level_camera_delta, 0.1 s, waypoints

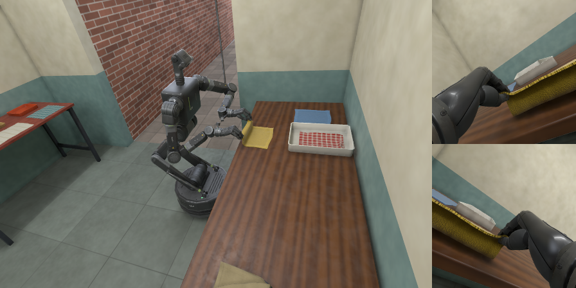R 53 909 1331, 76 61 -20, 58 -79 -19, 0, tips 15 41 125, 22 51 126, 3 49 125, -12 47 122, -28 49 109. L 132 907 1535, 73 62 -29, -59 79 19, 0, tips 12 -40 125, 21 -51 126, 3 -51 126, -12 -47 122, -27 -49 109. Base. Camera 986, -8 58 81, 99 13 0

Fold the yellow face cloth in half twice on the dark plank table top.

R510492498503500509500t505538480i497477489m502491495r500501500l500500500 L514493498503500509501t507462480i498522490m502512494r500499500l500499500 B501500500
